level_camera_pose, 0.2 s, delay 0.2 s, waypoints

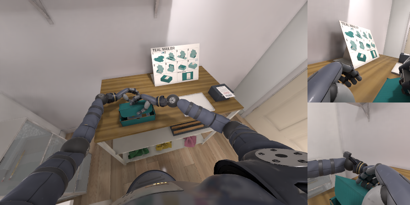R -109 483 364, -74 59 -32, -61 -41 68, 52, tips 17 13 125, 21 79 126, 4 80 125, -12 80 122, -27 82 109. L -126 542 501, 80 60 -4, -32 37 -87, 50, tips 14 -14 125, 21 -79 126, 4 -79 125, -13 -80 122, -28 -82 109. Base. Head -14 50. Camera 1424, 0 77 64, 100 0 0
R473621341426559468439459568052t500500500i500500500m500500500r500500500l500500500 L468636375580560496468537413050t500500500i500500500m500500500r500500500l500500500 B500500500 E500500

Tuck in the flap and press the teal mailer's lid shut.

R473624340423557473442452565050t495503500i500499499 L468636375580560497469538413050t501500499r500499500
